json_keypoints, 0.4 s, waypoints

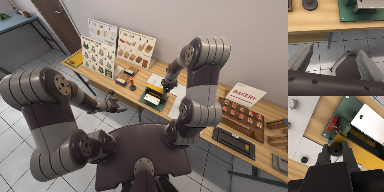R 384 -238 143, 0 0 -100, -8 100 1, 28. L 326 110 131, 36 -50 -79, -80 -60 1, 94. Base. Camera 8 -10 754, 50 -7 -86, -15 -99 0
{"right": {"points": [384.7, -238.3, 263.1, 386.2, -261.8, 143.0, 382.1, -213.6, 143.3]}, "left": {"points": [282.5, 169.7, 225.4, 280.5, 75.9, 131.3, 371.6, 144.4, 130.2]}, "base": [0.0, 0.0, 0.000]}

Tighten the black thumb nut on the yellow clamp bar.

{"right": {"points": [385.3, -238.0, 264.2, 409.4, -257.7, 144.1, 359.6, -218.4, 144.4]}, "left": {"points": [282.4, 170.1, 225.3, 280.5, 76.3, 131.2, 371.6, 144.8, 130.1]}, "base": [0.1, 0.1, 0.001]}
